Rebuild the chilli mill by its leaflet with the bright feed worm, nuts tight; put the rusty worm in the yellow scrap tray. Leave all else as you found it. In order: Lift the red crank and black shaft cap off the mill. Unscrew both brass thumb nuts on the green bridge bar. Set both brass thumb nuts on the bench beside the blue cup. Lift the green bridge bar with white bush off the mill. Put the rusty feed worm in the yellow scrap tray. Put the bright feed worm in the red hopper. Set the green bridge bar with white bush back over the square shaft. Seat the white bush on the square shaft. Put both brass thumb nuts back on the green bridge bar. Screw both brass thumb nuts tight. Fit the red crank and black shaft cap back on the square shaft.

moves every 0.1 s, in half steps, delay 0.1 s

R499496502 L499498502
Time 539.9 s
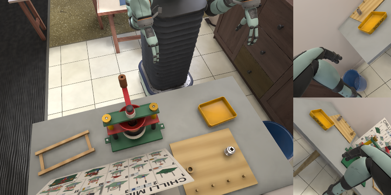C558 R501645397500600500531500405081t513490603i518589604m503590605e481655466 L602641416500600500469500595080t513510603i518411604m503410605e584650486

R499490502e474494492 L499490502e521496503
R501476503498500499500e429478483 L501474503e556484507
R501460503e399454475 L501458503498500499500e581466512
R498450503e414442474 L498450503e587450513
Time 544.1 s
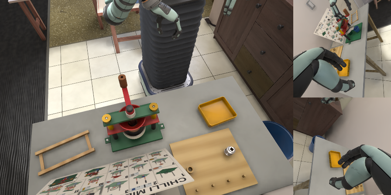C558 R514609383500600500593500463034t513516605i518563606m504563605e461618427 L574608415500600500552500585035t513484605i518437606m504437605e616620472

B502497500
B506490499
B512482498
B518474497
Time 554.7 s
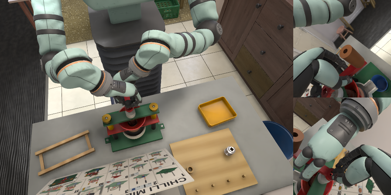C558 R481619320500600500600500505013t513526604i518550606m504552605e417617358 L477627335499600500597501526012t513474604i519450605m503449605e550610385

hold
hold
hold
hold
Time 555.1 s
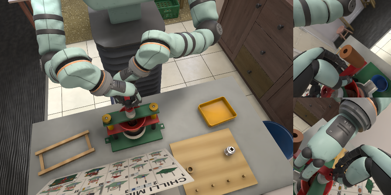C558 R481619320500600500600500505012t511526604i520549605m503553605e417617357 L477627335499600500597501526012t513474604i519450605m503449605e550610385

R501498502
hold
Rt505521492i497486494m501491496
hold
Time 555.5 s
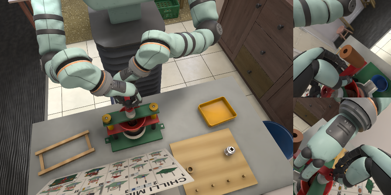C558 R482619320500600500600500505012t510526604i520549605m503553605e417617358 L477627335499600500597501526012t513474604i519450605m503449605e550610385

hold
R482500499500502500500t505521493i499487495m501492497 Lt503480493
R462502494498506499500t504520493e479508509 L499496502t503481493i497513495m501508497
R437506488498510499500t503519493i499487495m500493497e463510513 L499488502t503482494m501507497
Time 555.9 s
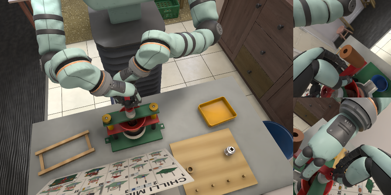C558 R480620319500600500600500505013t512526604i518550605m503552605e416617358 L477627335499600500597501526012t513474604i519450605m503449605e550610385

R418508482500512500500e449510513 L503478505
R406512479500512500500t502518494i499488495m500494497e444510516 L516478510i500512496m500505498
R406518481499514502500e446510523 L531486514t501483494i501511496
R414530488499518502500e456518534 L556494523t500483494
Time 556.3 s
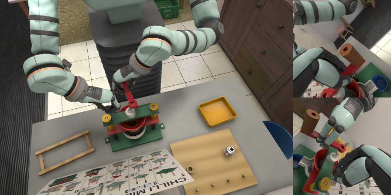C558 R463622315501600500600499496013t513526604i518550605m503552605e405620361 L479624336499600500597501526012t515474604i516449605m504450605e551609384

R429544496500522500500e471530546 L580502534i500512496
R450554503499528502500e491538556 L591506539500498500500m501505498
R468560510499532502500e510542563 L593510539
R485568519500534500500e525546571 L589524538
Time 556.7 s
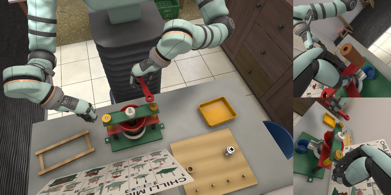C558 R447632313501600500598499479013t513525604i519550605m503552605e398626372 L494625342499600500596501527012t515474604i517449605m503450605e564611393

R492578523500536500500e531546577 L580544534t499484495
R496580524499536502500e529538578 L560566524
R498582524499536502500t502517494m501494498e509528575 L537584516501498498500
R498582524499536502500e488518569 L518594509
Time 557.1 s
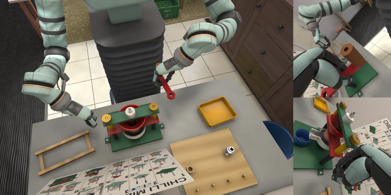C558 R445649317501600500589500454013t513525604i519550605m503552605e404636389 L511634348499600500596501527013t514475604i517449605m504450605e573616407

R496584524500534500500e483512566 L507598506
R496580524498534499500e483508557 L503598503501498498500
R498574522498532499500e479504546 L505598503
R500556516500524500500e480500530 L507594504
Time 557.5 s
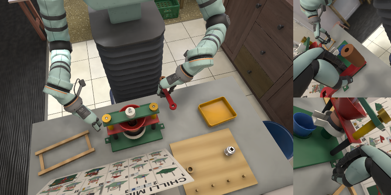C558 R444668322500600500574500432013t513525604i519550605m504552605e401639403 L513656350499600501596500528013t514475604i517450605m504450605e568626417

R499534512500516500500e493500519 L505586503
R498514506 L503564503
L501542502
R499498502 L499518502t499483494m500504498
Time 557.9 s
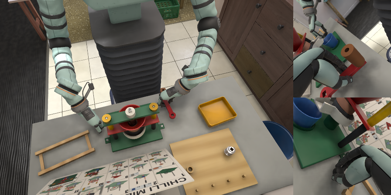C558 R444677325500600500564500423013t513525604i519550605m504552605e399639408 L515675350500600501596500528013t514475604i517450605m504450605e562631422

hold
hold
hold
R499504502 L501502502
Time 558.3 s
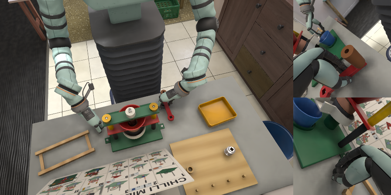C558 R444677325500600500564500423013t513525604i519550605m504552605e399639408 L515678350500600500596500528013t512475604i517450605m504449605e561631423

R500512500 L501508502
R499512502 L499510502
R499508502 L498506499
R499504502 L499502502t503484494m500506497
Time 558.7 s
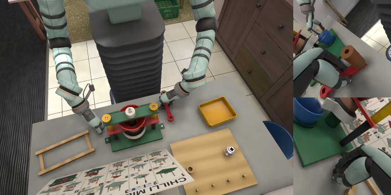C558 R444679325500600500564500423013t513525604i519550605m504552605e399639408 L515680350500600500596500529013t511474604i517450605m504448605e560632423

hold
hold
hold
Rt501509498i499494498m500497499 Lt501492498i500506498m500503499
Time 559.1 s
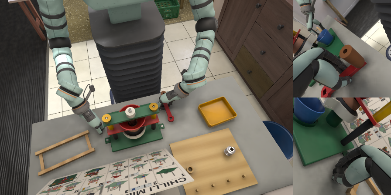C558 R444680325500600500564500423013t513525604i519550605m504552605e399639408 L515680350500600500596500528013t512475604i517450605m504449605e560632423

Rt499500500i500499500m500499500 Lt499500500i500501500m500500501
Rt500499500i500501500m500501500 Lt500501500i500499500m500499500
Rt500499500i500501500m500502500 Lt500501500i500498500m500498500
Rt501499500i500502500m500503500 Lt500501500i500497500m500497500
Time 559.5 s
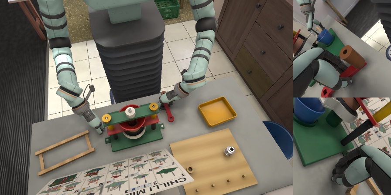C558 R444680325500600500564500423016t512523605i519551606m504553605e399639408 L515680350500600500596500528016t512477604i517449605m504448606e560632423

Rt501498500i500503500m500503500 Lt500502500i500497500m500497500
Rt500492500i500511500m500508500 Lt500508500i500488500m500491500
R499494502t500491500i499512500m500509500 L500494500t501509500i500485500m500490500
R499480502t500493500 L500478500i501488499
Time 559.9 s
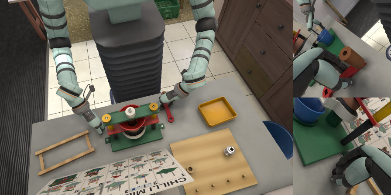C558 R444680325500600500564500423024t513520605i519556606m504557605e399639408 L515680350500600500596500528023t512479604i517444605m504443605e560632423

R499462502t500497500m500504500 L499460502i501496500
R501444502 L499442502t500501500i501501500
R499432502500502500500 L499430502e519488491
R500424500500510500500 L499418498e519482482
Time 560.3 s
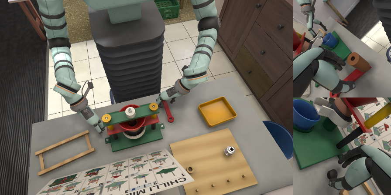C558 R444673325500600500564500423038t513514605i518565606m504565605e398639407 L515673350500600500596500529039t513486604i518434605m504436605e563630422

R500420500500520500500 L497410495e526474472
R502414501500528500500e510500478 L494400492500502500500e529466460
R502408501500534500500e511498468 L494396492499504502500e529460454
R500404500500536500500e515496458 L493392488e526454447
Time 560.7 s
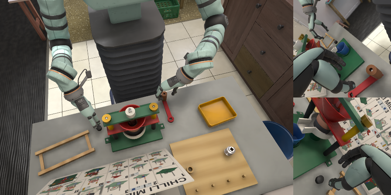C558 R444656325500600500553500415039t513514605i518565606m504565605e400639404 L514654349500600500596500528038t513486604i518435605m504436605e568625416

R502408501500536500500e518492449 L489396480502504501500e519448437
R511418497500536500500e524490440 L475414460502504501500
R519428491500536500500e534486434 L463436436500504500500
R532446482502536501500e542484435 L454468422
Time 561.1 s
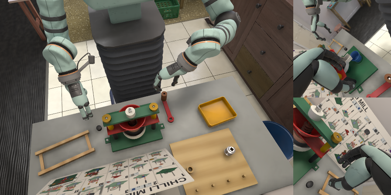C558 R445636324500600499528499404039t513514605i518565606m504565605e404637394 L511632343500600500597500525038t513486604i518435605m504436605e572614403

R544464474502536501500e547480440 L453492419500502500500
R556482469500536500500e544478443 L463504436498502501500
R560494468498532499500e537476448 L475504460
R550500476498526499500e531482463 L488502482498500499500
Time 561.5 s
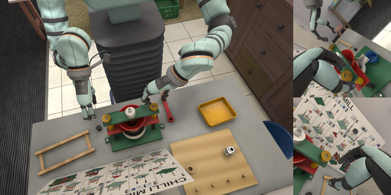C558 R454629318500600500501500400039t513514605i518565606m504565605e414633380 L502629327500600501597500523038t513486604i518435605m504436605e561608388

R535500484498516499500
R519500492501508498500
R504498499501502498500
hold
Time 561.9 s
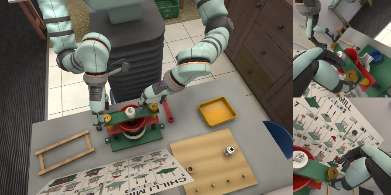C558 R463629314500600500488500401039t513514605i518565606m504565605e420631375 L501630324500600500597500523038t513486604i518435605m504436605e559608387

hold
hold
hold
R501508502 L499508502
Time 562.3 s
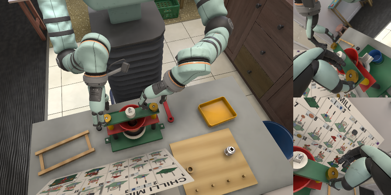C558 R463629314500600500488500401039t513514605i518565606m504565605e420631375 L501630324500600500597500523038t513486604i518435605m504436605e559608387

R501520502e471496492 L499518502499502502500
R499522502 L499522502
R498518501 L499520502
R499510502 L499510502
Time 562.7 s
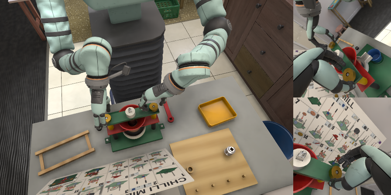C558 R463633314500600500488500401039t513514605i518565606m504565605e416630374 L501633324499600500597501522038t513486604i518435605m504436605e558610388

R499502502
hold
hold
Rt500505500i500496500m500497500 Lt500497500i500503500m500503500
Rt500507500i500494500m500495500 Lt500495500i500505500m500505500
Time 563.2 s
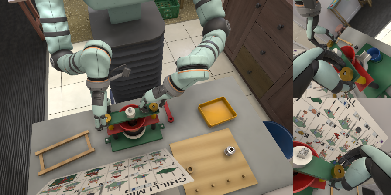C558 R463635314500600500488500401039t513514605i518565606m504565605e415630375 L501635324499600500598501522038t513486604i518435605m504436605e557610388

Ri500494500m500495500 Li500505500m500505500
Rt500505500i500493500m500495500 Lt500496500i500505500m500505500
Rt500505500i500493500m500495500 Lt500496500i500505500m500505500
R499496502499500502500t500500499i500498500m500495500 Li500505500m500505500
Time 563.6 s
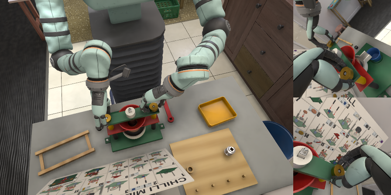C558 R463635314500600500488500401026t513520605i518558606m504559605e415630375 L501635324499600500597501522028t513482604i518440605m504441605e557610388

Rm500495500 Lt500501500i500505500m500505500
Rt500510498i499491498m500498499 Lt500499500i500501500m500501500
Rt501520495i499486496m500496498 Lt501490498i500506498m500503498
Rt501520495i499486496 Lt502480494i499511496m500505497
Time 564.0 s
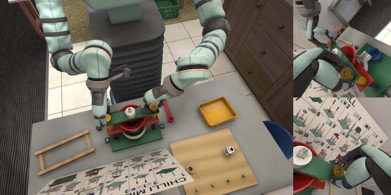C558 R463635314500600500488500401023t513520604i518556606m504556606e415630375 L500635324499600500598501522025t513482605i518444606m504445606e557610388

R501498502500494500500m500495498 L501498504500494500500t502475492i499515495m500507497
R501498502500468500500 L499498502500468500500m500507497
R499496502500438500500 L499496502500440500500i499515495m500508497
R499496502501426498500t503521494i500484495 L499496502500426500500e504528530
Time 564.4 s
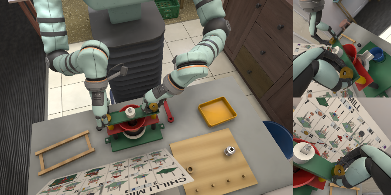C558 R463635314499600500504500400022t512522604i517556606m503556605e411629373 L501635324499600500592500538021t512479604i518444605m503445605e558612390

R499496502501424498500t504523492i500483494m500494497 L499498502500422500500i499516495
R499498502500422500500t504525491i499482493m500493497 L499496502500424500500
R499498502500428500500 L499496502500430500500e477524515
R500496500501456498500 L499496502500456500500
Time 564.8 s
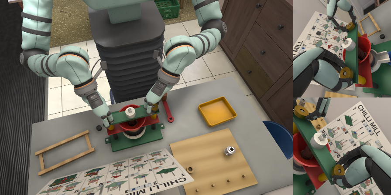C558 R463635314499600500558500419021t512522604i518556606m503555604e393622368 L501635324500600500557500582021t512479604i517445605m503446605e558617395

R500496500501484498500i499481493m501494498 L499496504500484500500
Lt504480494i500513496m501506498
Lt504478493i500515495m501507498
Rt502519494i499486496m500496499 Lt503482495i500512496m500506498
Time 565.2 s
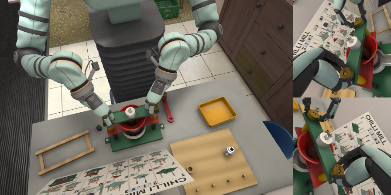C558 R463635314500600500569500427021t513522605i519556606m503555604e390620367 L501635324500600500545500589021t512479604i517444605m503446605e556619397

Rt501507499i499495499m500499500 Lt501494499i500504499m500502499
Rt500499500i500501500m500501500 L499498502500502500500t500501500i499500500m500500499
Rt500499500i500501500 Lt500501500i499499500m500499500
Rt500499500i500502500m500502500 L501498502500500500500t500501500i499498500m500498500
Rt500498500i500502500m500503500 Lt500502500i500498500m500497500
Rt500495500i500506500m500506500 Lt500505500i500494500m500493500
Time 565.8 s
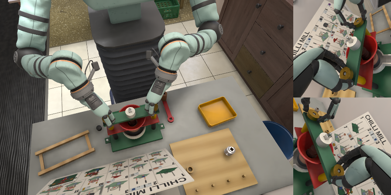C558 R463635314500600500568500427026t513519605i519558606m503557605e390620367 L500635324499600500546500589026t512481604i517442605m503444605e556619397

Rt500490499i499510499m500511500 L499496502t501509500i501490500m500489500
Rt500493499i499508499m500508500 Lt501507500
Rt500496500 Lt501504500i501495500
R501496504500498500500m500502500 L501498502500496500500i500499500
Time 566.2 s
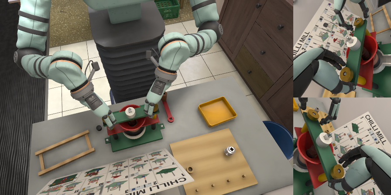C558 R463635314500600500568500427043t513511604i518567605m503566605e390620367 L500635324499600500546500589043t512489604i518433606m503433605e555619396

R501496504500482500500 L501498502500480500500
R501498498500466500500 L498496501500468500500
R505498483500474500500 L484496492498476499500t500499500
R511496466 L471498478
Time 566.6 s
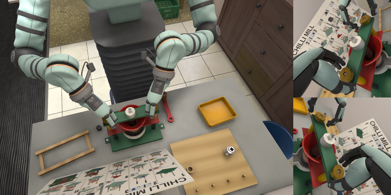C558 R463635313500600500579500438044t513511605i518568605m503568605e389618366 L500635324499600500531500595045t513490604i518432606m503432605e553620397

R520496464 L471498470501498498500
R526496472 L480498468e488476468
R535496486t501505499 L499496467e501474473
R541496502t502506500 L516496469t498495500
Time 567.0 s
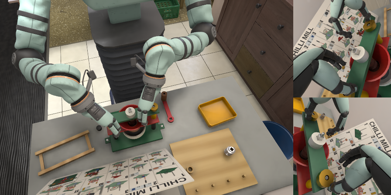C558 R467635306500600500580500440049t510506604i518568605m503568605e393616361 L494635317501600500529499596047t514492605i518432606m503432605e548617391

R534496521t505506500 L534496482
R523496539t508504500 L541498501t495497500
R503498544 L536498520t494501500
R482498539t508495501 L526496536t495505500
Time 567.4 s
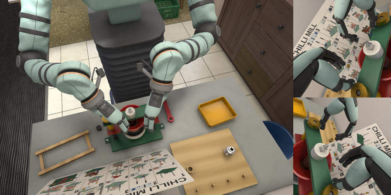C558 R473635310500600500580500440037t511518603i518568605m503568605e397617360 L500635313500600500529499596037t514482604i518432606m503432605e551615390

R465498522t504493501e476508519 L504496540t498508500
R460498502t501491501 L484498537t500509500
R468498481t498492501 L468498520t502508500
R480498468t495493500 L462498504t505504500
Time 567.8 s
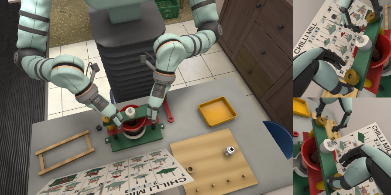C558 R467634313500600500580500440043t520512604i518568605m503568605e392618364 L501635321500600500529500596045t507490604i518433606m503432605e554618394

R499498465t493497500 L467498485t506501501
R519500468t492504500 L479498470t506497501
R535498484t494508500 L501498465t504495501
R542496505t497510500 L520498470t501492500
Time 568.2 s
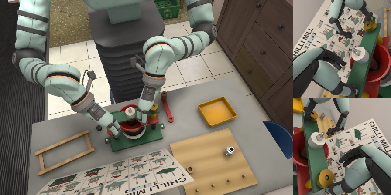C558 R467635306500600500580500440053t511502604i518568605m503568605e394616361 L494635317501600500529499596051t515496605i518433606m503432605e549617391

R535496526t502511501 L535496484t498493500
R520496541t507509501 L541496502t494495500
R501496544t511504501 L535498524t492500500
R481498540t513496502 L525498538t492505500
